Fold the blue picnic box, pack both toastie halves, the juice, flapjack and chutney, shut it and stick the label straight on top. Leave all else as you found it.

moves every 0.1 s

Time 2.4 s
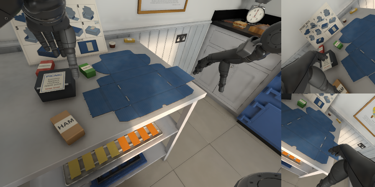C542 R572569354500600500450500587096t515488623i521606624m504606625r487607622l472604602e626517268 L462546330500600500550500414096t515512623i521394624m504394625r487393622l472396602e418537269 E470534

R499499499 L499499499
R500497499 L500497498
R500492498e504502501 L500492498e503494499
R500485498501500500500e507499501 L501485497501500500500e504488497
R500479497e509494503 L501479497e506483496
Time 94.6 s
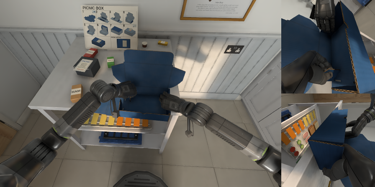C550 R540644358512562578401500515015t515532624i521562626m504562625r488563621l472564609e614607266 L488641364492589544407509464000t514461624i522448625m505448626r488447622l471455607e418617281 E503551

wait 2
Rt500504500i500493499m500495500r500496500l500496500
hold
Rt500504500i500494500m500495500r500496500l500496500
R500500501t500504500i499500499m500501499r500496500l500496500
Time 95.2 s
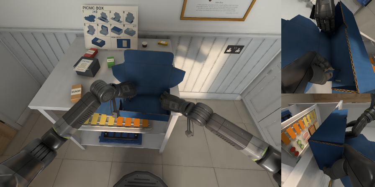C550 R540644358512562578401500515008t515535624i522558626m504559626r488560621l472561609e614606266 L488641364492589544407509464000t514461624i522448625m505448626r488447622l471455607e418617281 E503551

Rt500504500i499501499r500496500l500496500
Rt500507498i499493498m500496499r500499500l500493500
Rt502522490i499484495m501491497r500496498l501495500
Rt505536480i499477490m501487495r500494497l501498500
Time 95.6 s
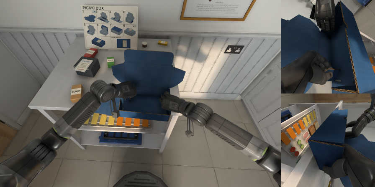C550 R540644358512562578401500515006t515537624i521557625m504558625r488558622l471556609e614606266 L488641364492589544407509464000t514461624i522448625m505448626r488447622l471455607e418617281 E503551

Rt505539477i499477489m501488494l502497499
Ri499477489
Rr501495498
hold
Rt505538478
Lt503484494i498508497m500506497r500503499l501497502
L500506499497500500500t501495498i499503499m500502499r500501500l501499501
L502501499498500500500t500501500i500499500m500499500r500499500l500499500
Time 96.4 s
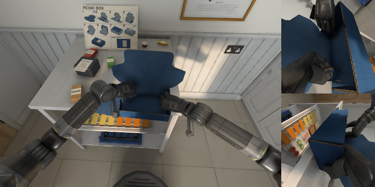C550 R540644358512562578401501514003t515538624i521556625m505557625r488557621l472556610e614606266 L488641364492589544407509464000t514461624i521448625m505448626r488447622l471455607e418617281 E503551

L503494500499500500500t500501500i501498500r500499500l499498500
L504485500t500501500i501498500m500498500r500498500
L503472501500500500500t500502500i501498500m500497500r500497500l499498500
L502464501t501505500i500494500m500493500r500493500l500493500
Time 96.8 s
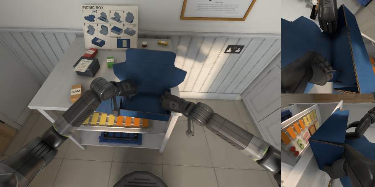C550 R540644358512562578401500514003t516538624i521556625m505556625r488557621l472555609e614606265 L489638363492590544407509464003t514464624i522446625m505446626r488445622l471452608e419616282 E503551

L500460502t501505500m500493499l501491501
L500463502t501503500i499495500l501488501
L500475501t501500500i499497501m499498500l501491501
Lr500499499l501494501
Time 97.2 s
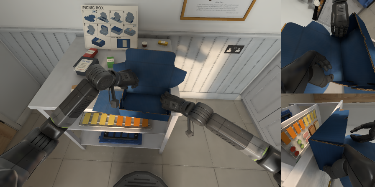C550 R540644358512562578401500515003t516538624i521556625m505556625r488557621l472555609e614606265 L489623364492589544407509464014t515468624i521439625m505439625r488439622l472440609e419612288 E503551

Lm499500500
Ll500498500
Ll500499500
hold
hold
L499499499
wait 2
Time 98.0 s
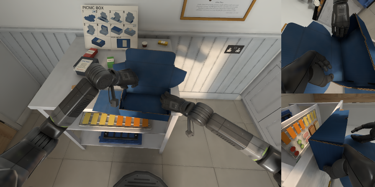C550 R540644358512562578401500515003t516538624i521556625m505556625r488557621l472555609e614606265 L489622364491589544407509464014t515468624i521439626m504439625r488438621l472436609e419612288 E503551

hold
Rt503529486i499483493m500491496r500497499
Rt501511496i500494498m500497499r500499500l500499500
Rt500499500i499500500m500501500r500501500l500501500
Rt500499500i499501500r500501500l500502500
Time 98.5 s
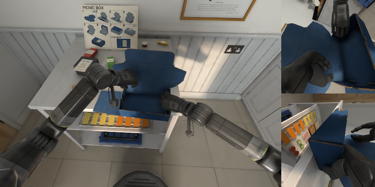C550 R540644358512562578401500515007t516535624i521556626m504557625r488557621l472556609e614606265 L489622364491590544407509464014t515468624i521439626m504439625r488438621l472436609e419612288 E503551

Rt500499500i499502500m500502500r500502500l500502500
Rt500499500i500503500m500503500r500503500l500502500
Rt500496500i500505500m500505500r500505500l500506500
Ri500505500r500503500l500507500
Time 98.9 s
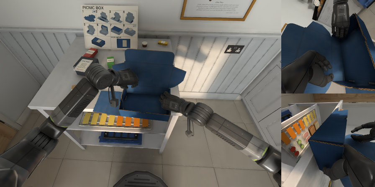C550 R540645358512562578401500515012t515533624i521560626m504561625r488561621l472559609e614606265 L489622364491590544407509464014t515468624i521439626m504439625r488438621l472436609e419612288 E503551

Ri500503500m500502500r500502500l501506500
hold
hold
hold
hold
R500499500t500501500
R500498500
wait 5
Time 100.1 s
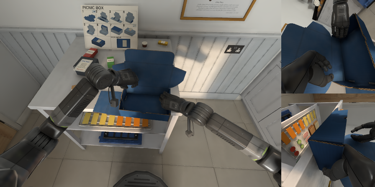C550 R540644358512562578401500515016t516532624i521563626m504563625r487563621l473565609e614606265 L489622364491590544407509464014t515468624i521439626m504439625r488438621l472436609e419612288 E503551

R500499498
hold
R500499498
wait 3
R500500500t499501500i500498500m500499500r500497500l500496500
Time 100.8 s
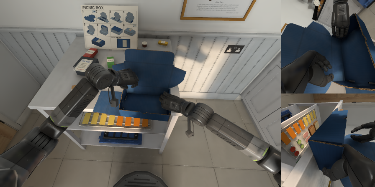C550 R540644358512562578401500515016t516532624i521563626m504563625r487563621l473565609e614606265 L489623364491590544407509464014t515468624i521439626m504439625r488438621l472436609e419612288 E503551

Rt500509497i500494498m500498499
R500501501t500501500i500497499m500498500r500499500l500498500
R501502501t500504499i500497499m500499500r500499500l500499500
R501504501t502515495i499492498m500496499r500496500l500497500
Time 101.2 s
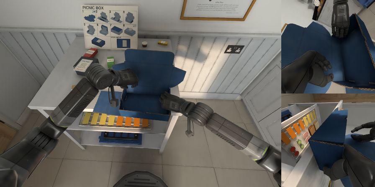C550 R540645358512562578401500515010t515535624i521559625m504561625r487560621l473562609e614606265 L489622364491589544407509464014t515468624i521439626m504439625r488438621l472436609e419612288 E503551

R501506501t503528488i499485495m500493497
R501509501t504527487i499485494r500495499
R501511500t503524490r501495498l500497500
R501512500t503520492i499489496m500496499
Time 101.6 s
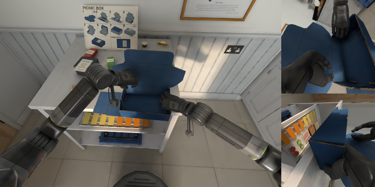C550 R540645359511562578401499515004t514538623i520556624m504558624r487558622l472558610e614606266 L489622364491589544407509464014t515468624i521439626m504439625r488438621l472436609e419612289 E503551

R502513501t503517493i500491497m500497499r501497499l500498499
Rt503514495i500493498m500498500r500498499l501498499 L500500501
Rt503510497i500495499m500499500
Rt502508498i500497499m501500500r500499500l501499500
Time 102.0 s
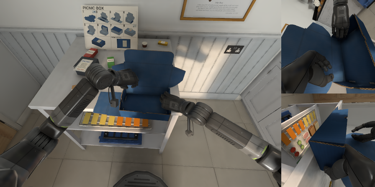C550 R540645359511563577401499514005t514537623i520556625m504558624r487558621l472558609e614606267 L489622364491589544407509464014t515468624i521439626m504439625r488438621l472436609e419612289 E503551

R502512501t502506499i500498499
Rt502504499i500499499m500501500
Rt502503499
Rt502503499i500499500
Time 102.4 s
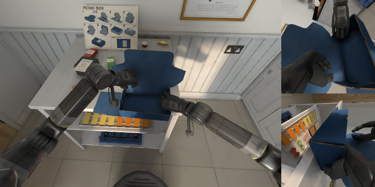C550 R540646359511563577401499514007t513535624i521557624m504559624r488558622l472558609e614606267 L489622364491589544407509464014t515468624i521439626m504439625r488438621l472436609e419612289 E503551

Rt502504499
R503509501t503515495i500493498m500497499r500497499
R503508501t505528487i499486494m500494497r500496498l500498499
R502506501t507537480i499481491m500491496r501494498
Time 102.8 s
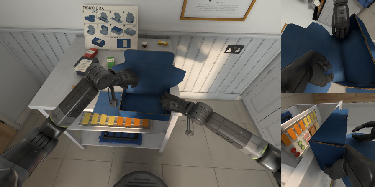C550 R540646359511563577401500515005t514537623i520556625m504558624r487558622l472557609e614606267 L489622364491589544407509464014t515468624i521439626m504439625r488438621l472436609e419612289 E503551

R502504501t507537479
R501502501i500480490m501491496l501498500
R501500502
R500499502
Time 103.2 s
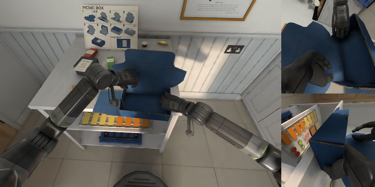C550 R540645358512563577401500515003t514538623i521556624m505557624r488557622l473557609e614606266 L489622364491589544407509464014t515468624i521439626m504439625r488438621l472436609e419612288 E503551

R500498502l500498499
R500498502502499500500
R500498502502498500500
R500499502501497500500
